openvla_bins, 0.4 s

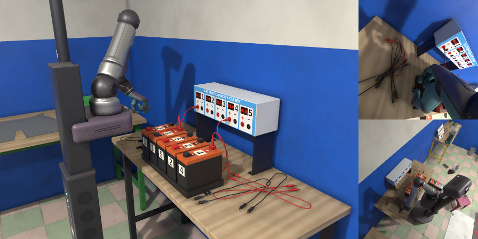R -217 -29 1651, 3 99 12, 99 -5 16, 8, tips 18 30 106, 18 63 108, 6 43 74, -10 40 66, -21 39 60. Base. Camera 1502, -2 -95 -32

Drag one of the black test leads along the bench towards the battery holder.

68 158 172 156 170 139 21 128 128 128 128 128 128 128 128 128 128 128 128 128 128 128 128 128 128
